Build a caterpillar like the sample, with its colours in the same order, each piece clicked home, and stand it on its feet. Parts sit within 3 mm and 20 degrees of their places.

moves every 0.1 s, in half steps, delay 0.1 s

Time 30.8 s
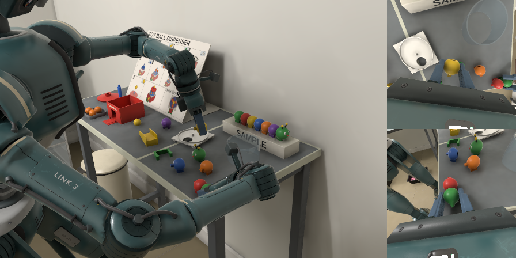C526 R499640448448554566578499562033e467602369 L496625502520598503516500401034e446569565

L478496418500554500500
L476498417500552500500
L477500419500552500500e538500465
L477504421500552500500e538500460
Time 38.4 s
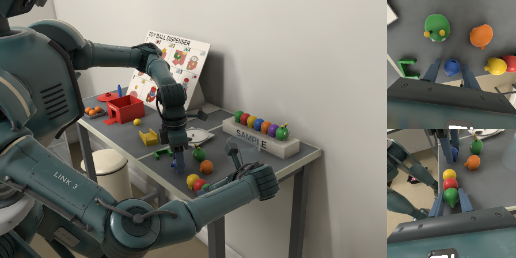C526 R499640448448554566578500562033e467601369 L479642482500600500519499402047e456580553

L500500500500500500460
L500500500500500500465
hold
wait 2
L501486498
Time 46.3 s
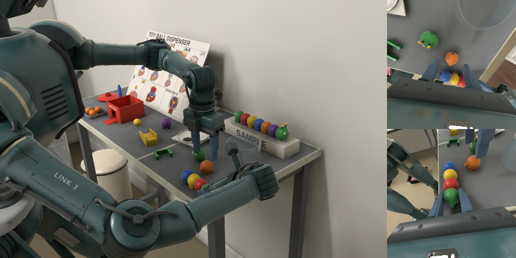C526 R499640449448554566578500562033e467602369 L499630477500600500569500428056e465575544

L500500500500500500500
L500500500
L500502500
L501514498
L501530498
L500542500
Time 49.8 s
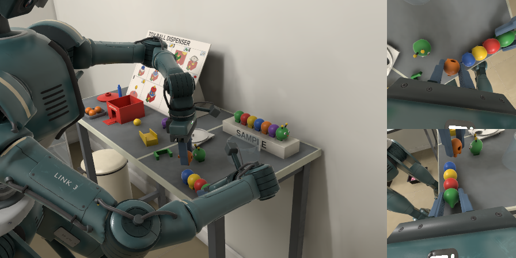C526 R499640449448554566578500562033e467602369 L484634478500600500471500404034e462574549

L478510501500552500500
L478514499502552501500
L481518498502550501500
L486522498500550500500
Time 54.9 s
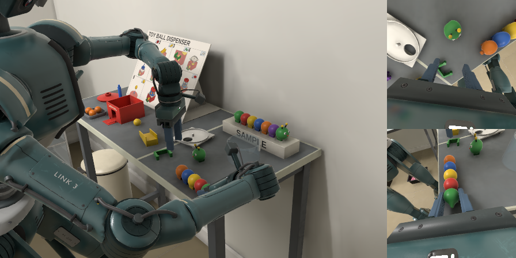C526 R499640448448554566578500562033e467601369 L476631501500600499477499403056e442569567

L490498566500444500500
L488498565502444501500
L488498565502444501500
L488498565499444502500
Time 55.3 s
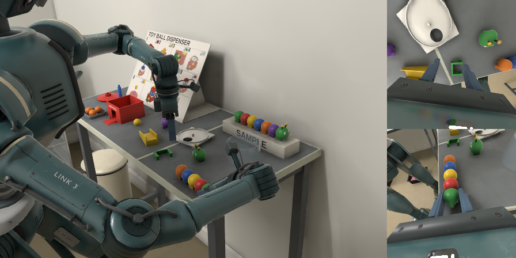C526 R499640448448554566578500562033e467601369 L473630513500600500515500401056e432568573

L489498568499444502500
L490498566500444500500
L488498565500444500500
L487498567500444500500
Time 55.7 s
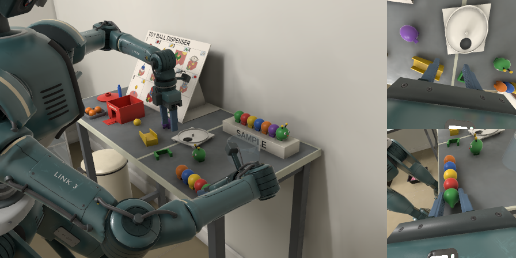C526 R499640448448554566578500562033e467601369 L471630527500600499555500417056e418565578

L490498566500446500500
L489498568500444500500
L488498565500444500500
L490498566500444500500
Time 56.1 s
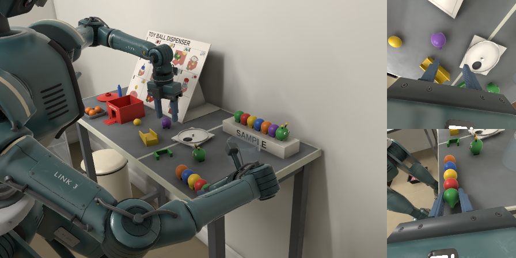C526 R499640448448554566578500562033e467601369 L468629542500600499585499447056e406561580

L490502561500448500500
L492508547502460501500
L493510530502476501500
L498506514
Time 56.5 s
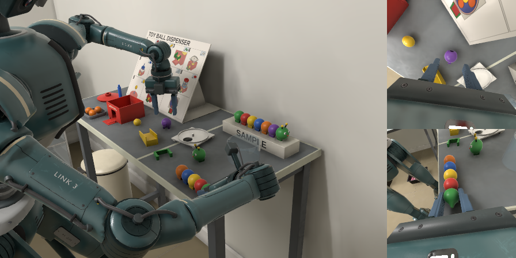C526 R499640448448554566578500562033e467601369 L466630553500600500598500478056e398558580

L500502504500498500500
hold
hold
L501514498
L501530498500502500500
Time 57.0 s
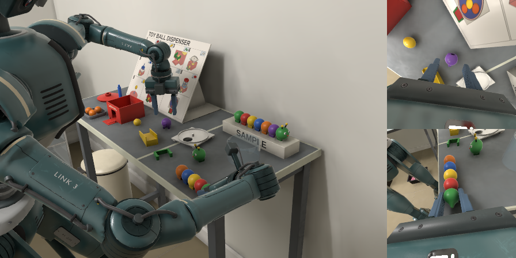C526 R499640448448554566578500562033e467601369 L466631554500600500598500481056e398558580

L498542499
L498546499
L501538498
L501524498
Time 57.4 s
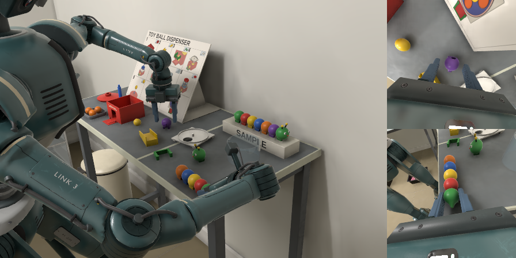C526 R499640448448554566578500562033e467601369 L465639554500600500598500480056e400559580

L500510500
L500502500
hold
L500500500500500500460
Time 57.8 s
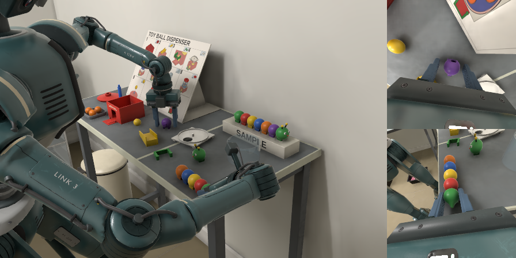C526 R499640448448554566578500562033e467601369 L465642554500600500598500480056e401560580

L500500500500500500460
L500500500500500500460
L500500500500500500460
L500500500500500500464
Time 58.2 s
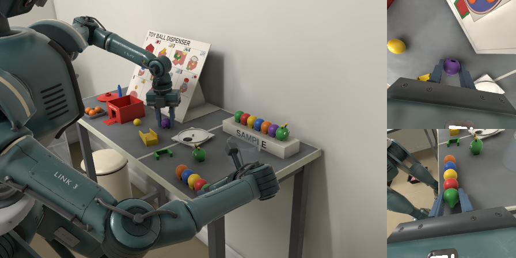C526 R499640448448554566578500562033e467601369 L465642554500600500598500480034e401560580

hold
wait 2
L501482498
L501464494500504500500
L504458477500522500500
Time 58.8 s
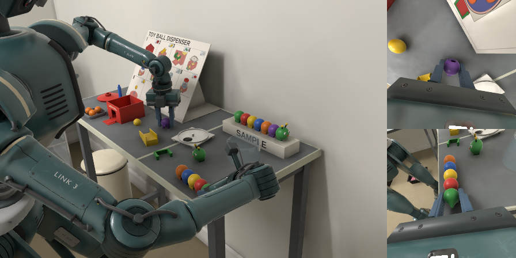C526 R499640448448554566578500562033e467601369 L465641554500600500598500480034e400559580

L506462459500540500500
L506472443500552500500
L507482437500556500500
L508492435499556502500
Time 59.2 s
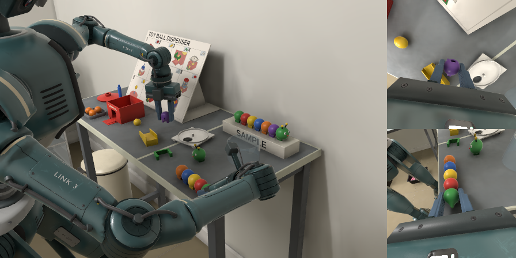C526 R499640448448554566578500562033e467601369 L466633546501600500590499455034e402560580

L508494435500556500500
L507496437500554500500e548510496
L507498437500554500500e552508493
L509498438500554500500
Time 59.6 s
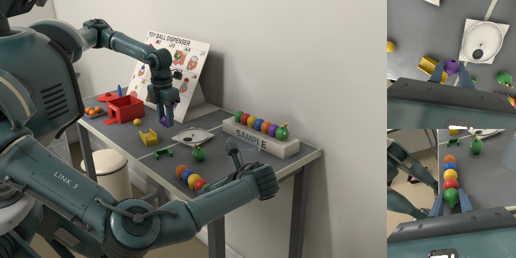C526 R499640448448554566578500562033e467601369 L468631532500600500563500422034e411563579

L507498437500556500500
L508498435500556500500
L508498435500554500500
L507498437500554500500
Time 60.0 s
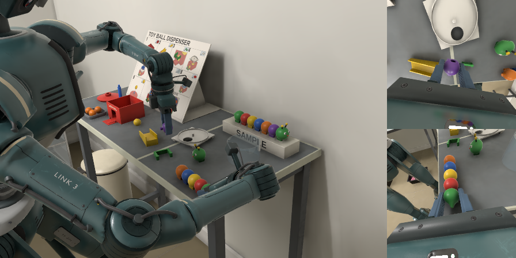C526 R499640448448554566578500562033e467601369 L469631518500600500525500403034e424565576

L508498435498556499500
L508498435498556499500
L506498434500556500500e561508467
L505500436500554500500e561504462
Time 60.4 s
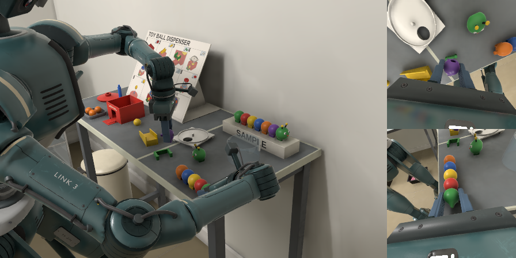C526 R499640448448554566578500562033e467601369 L471630504500600499483499401034e437569571

L507506437500554500500
L509514438500556500500
L508524444500556500500
L507536455500554500500
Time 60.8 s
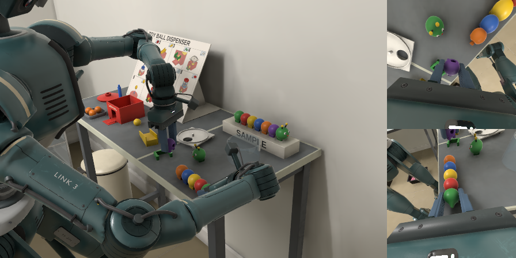C526 R499640448448554566578500562033e467601369 L472631490500600500444500417034e450571562

L505546469498550499500
L504544482498534499500
L503532493501514498500
L501518498
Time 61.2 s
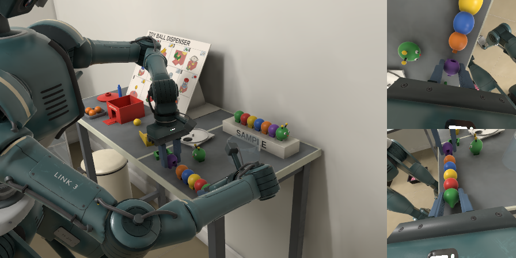C526 R499640448448554566578500562033e467601369 L474640483499600499419499441034e456575555

hold
hold
L506502496500502500500
L511502490500506500500
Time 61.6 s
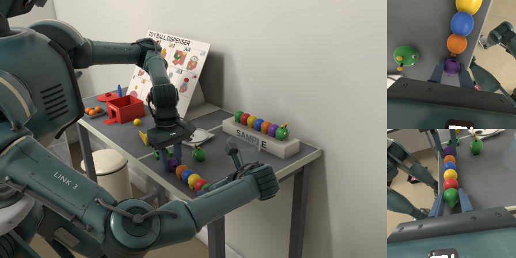C526 R499640448448554566578500562033e467601369 L474642483500600500418500443034e456576555

L512502488
L510502487
L510502487
R499502502 L509502489
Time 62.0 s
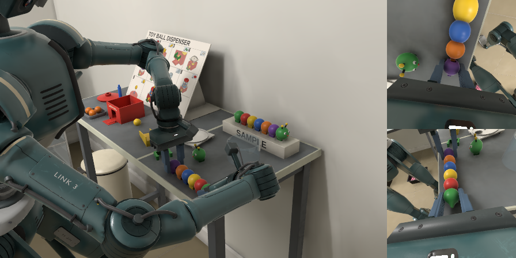C526 R499640448448554566578500562033e467601369 L476642480500600500416500445034e458576552

R494502508502498501500 L508500488498500499500
R491500516 L508498488496500498500
R485500524504496502500 L510498483495500496500
R480498528505494502500 L512496479494500495500
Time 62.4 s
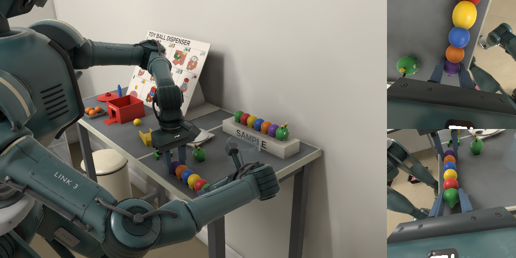C526 R499640448447554565578500563033e467601369 L477642479500600500417500445034e459577551

R478498534 L510494474492502494500
R475498535 L511494472492502494500
R475498535507496503500
hold
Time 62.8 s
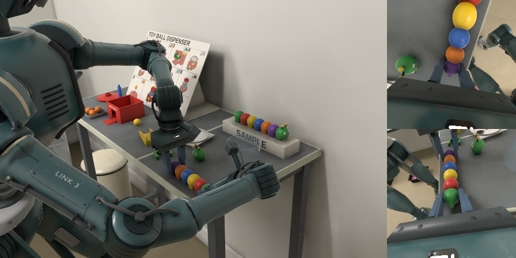C526 R498640449447555564577500564033e467601370 L477642479500600500417500444034e459577551

L516494474490502493500
hold
R478498534
R484498526505500502500 L513496482494502495500
R490500517504502502500 L510498487495502496500e506490496
R496502509502504501500 L505500494496502498500e503492497
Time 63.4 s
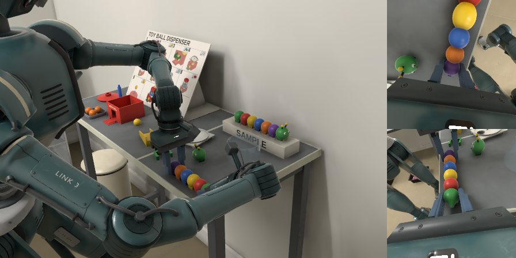C526 R498640448446554565577500564033e467601370 L477642479500600500417500444034e459577551

R501502503500504500500 L501500498498500499500
R502502501 L498500504
L495500506
L495500506499502502500
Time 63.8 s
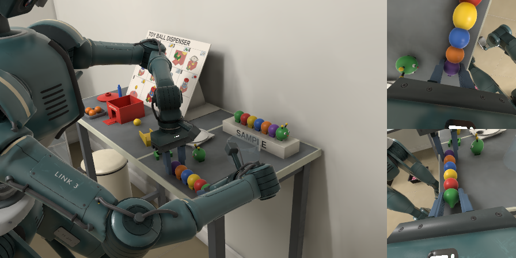C526 R498640448447554565577500563033e467601369 L477642479500600500417500444034e459576551

hold
hold
hold
L497500503502500501512
hold
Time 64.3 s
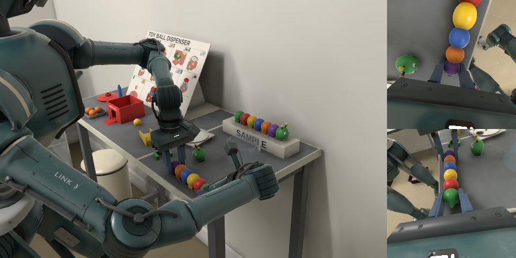C526 R498640449447554565578500563033e467602369 L477642479500600499417500444034e459576552

hold
L500500500
L500490500500500500514
L502474501
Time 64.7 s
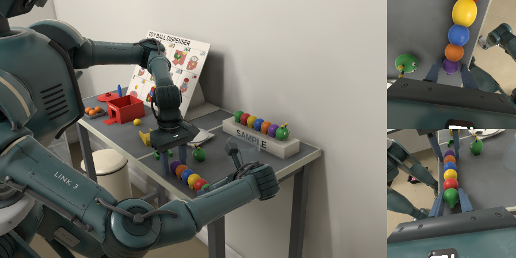C526 R499640449447554566578500563033e467602369 L476642480500600500417500444046e459576551

L508462506500492500500
L516456514501480503500
L519460520503466503500
L519474520505452504500
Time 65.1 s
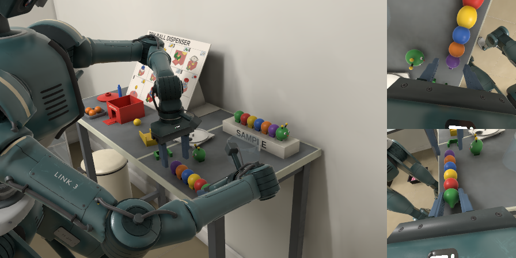C526 R499640449447554566578500562033e467602369 L478634482499600500423499436060e458571553

L519484517506446507500
L520488518506444507500
L519490517503444508500
L519490517503444508500
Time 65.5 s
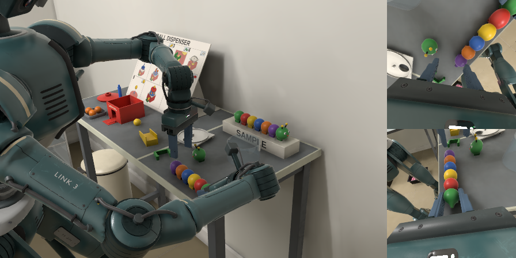C526 R499640449447554566578500562033e467602369 L482630486494600503455500411060e458571554

L520492518503446508500
L520492518501444507500
L520492518500442509500e494492508
L519494517500444509500
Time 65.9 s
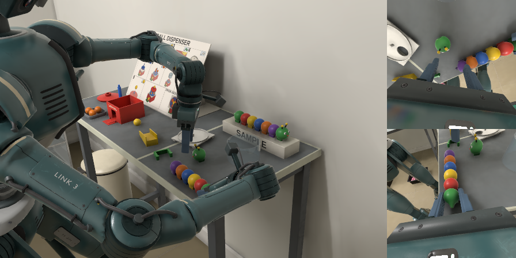C526 R499640449447554566578500562033e467601369 L487628489487599500496499400060e457570555

L521494516498444508500
L521496516497444507500
L519498515498452505500
L515504511498466504500
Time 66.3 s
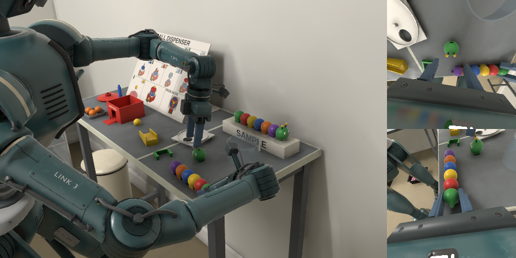C526 R499640449447554566578500562033e467601369 L491627493482598492538499407060e455570557

L510506507499480502500
L505504502499492502500
hold
L500500500
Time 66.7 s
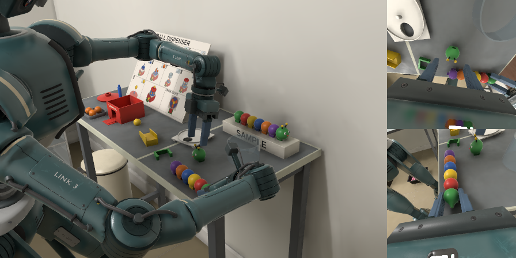C526 R499640449448554566578500562033e467601369 L493627494482598489550499413060e455570557

hold
L500510500500502500500
L502528501502504501500
L502546501502508501500
L500556500501508498500
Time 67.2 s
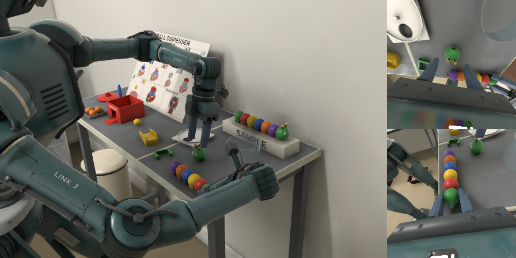C526 R499640449448554566578500562033e467601369 L493630495481598490548500412060e455572557

L500554500501506498500
L502540501
L500524500
L500508500
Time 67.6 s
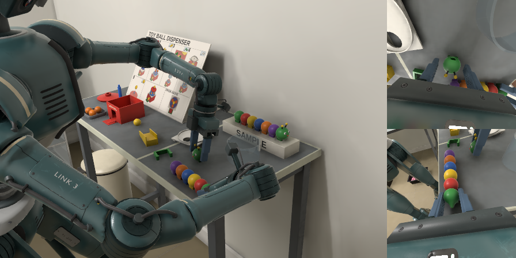C526 R499640449447554566578500562033e467601369 L493641495481598491544500410060e455576555

hold
L500500500500500500460
L500500500500500500460
L500500500500500500460
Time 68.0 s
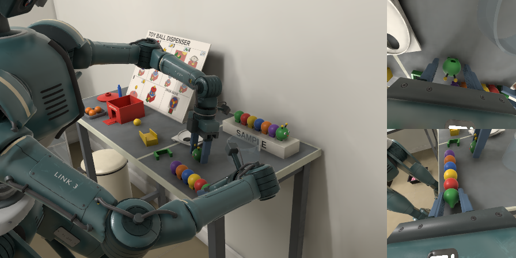C526 R499640449447554566578500562033e467601369 L493642495482598491544500410055e455576555

L500500500500500500460
L500500500500500500461
hold
hold
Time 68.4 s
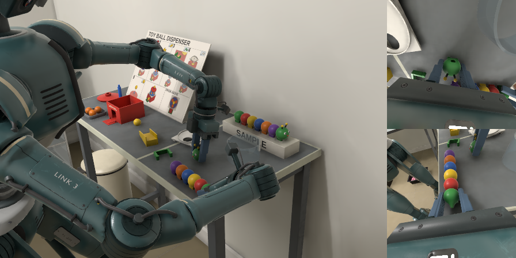C526 R499640449447554566578500562033e467601369 L493642495482598491544500410037e455576555

hold
L496484498
L492470498500504500500
L479472497500520500500
L469480495500536500500
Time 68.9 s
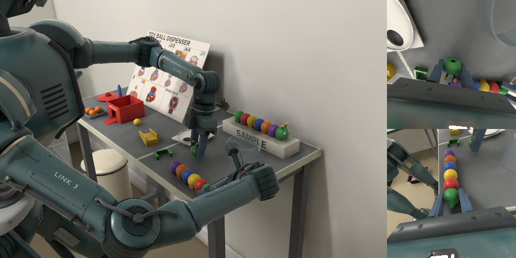C526 R499640449448554566578500562033e467601369 L492638494482598492542500409037e455575556

L467486496500548500500
L467492496499554502500
L467496496501554503500e506492496
L467496496502554501500e506492496
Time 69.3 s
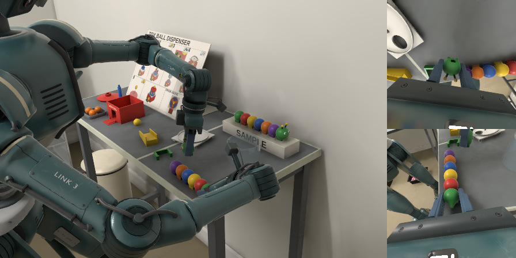C526 R499640449447554566578500562033e467601369 L483635493479598500501500400037e455573556

L469498497500556500500e503496497
L469500497500556500500e503498497
L467502496500554500500e504498495
L469504495500554500500e505500494
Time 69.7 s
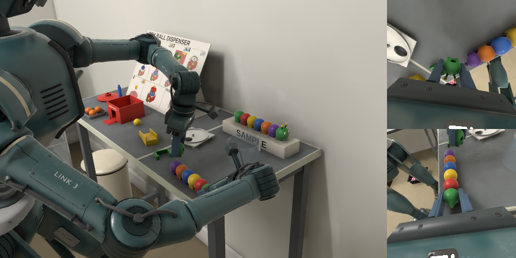C526 R499640448447554566578500562033e467601369 L477635493481598507465500406037e456573556

L472506494500554500500e508498493
L475512493500554500500
L479518493500554500500
L485526493500550500500
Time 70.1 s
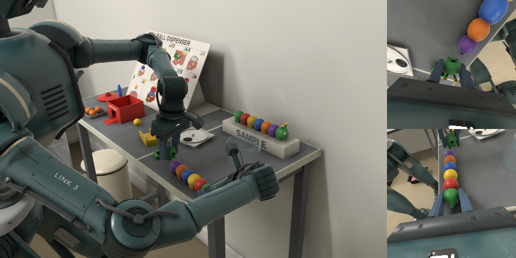C526 R499640448447554566578500562033e467602369 L471637491485598514430500429037e457572554

L494528495500532500500
L500524496500512500500
L501516498
hold
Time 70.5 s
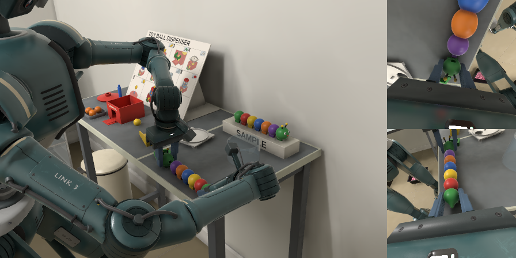C526 R499640448448554566578500562033e467602369 L470642490488598517417500444037e459575552

hold
L504504495500506500500
L509502491500512500500
L512502488501508498500
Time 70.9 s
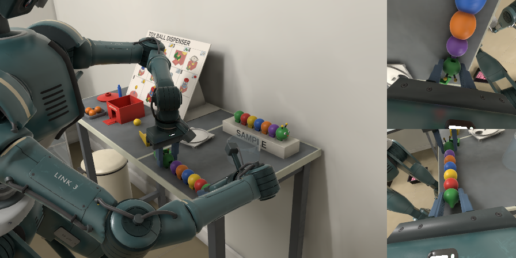C526 R499640448448554566578500562033e467602369 L470642489489598517415500447037e459575552

L510502487
L510502487500500500500
R500502500 L508502486
R494502508 L511502485496500498500
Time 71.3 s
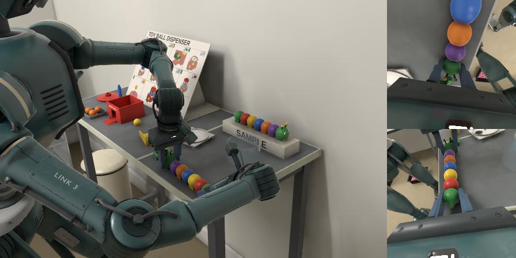C526 R499640448448554566578500562033e467602369 L472642487489598518414500450037e461575549

R487500518502498501500 L512500483495500496500
R483498527504496502500 L512500479494498493500
R478498534505494502500 L513498475
R477498536507494503500 L512498475492498494500
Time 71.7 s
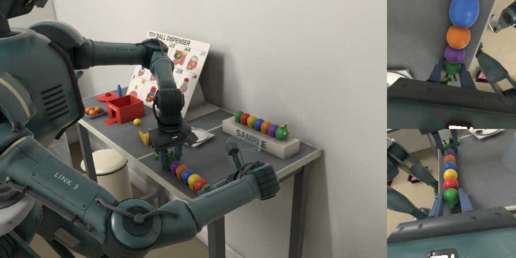C526 R499640449447555565577500563033e467601369 L472642486490598519414501449037e462575548

R475496535 L512498473490498493500
L512498473
hold
R477498536
hold
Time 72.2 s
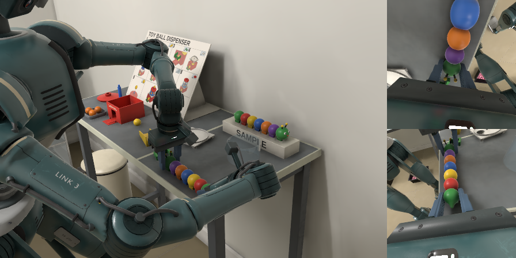C526 R499640449446554564577500564033e467601370 L472642486490598518415501447037e462576548

R478498534
R484498526505500502500 L511498481493502497500
R488500517504502502500 L509500489495502498500
R494500508502504501500 L505502494496502498500
R501502503500504500500 L503502499498502499500
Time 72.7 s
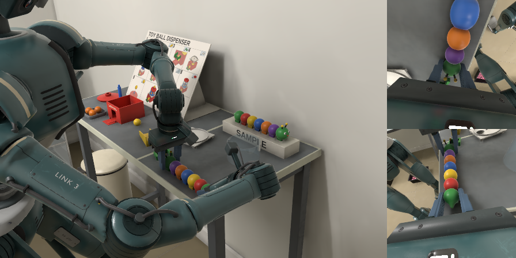C526 R498640448447554565577500563033e467602369 L472642486490598518415501448037e462576548

R502502501 L498502504
L495502506
L495502506
L496502505501500503500
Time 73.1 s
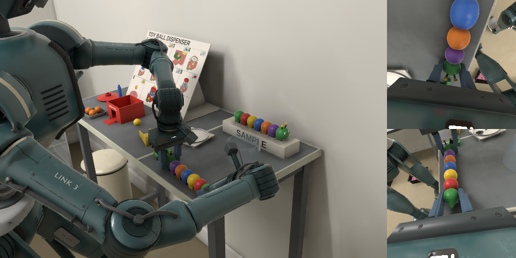C526 R498640449447554565578500563033e467602369 L472642486491598517414501448037e461575549

hold
hold
R500502504500500500500 L502500495500500500500
R495500511502498501500 L506500487498500499500
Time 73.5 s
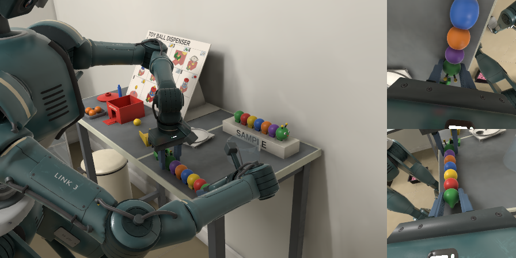C526 R498640449447554565578500563033e467602369 L472642486490598518414500448037e461576549

R489500519504498502500 L511500481495500496500
R482498529505496502500 L513498477494502495500
R478498534 L516498474492502494500
R476496538505496502500 L518498471490502493500
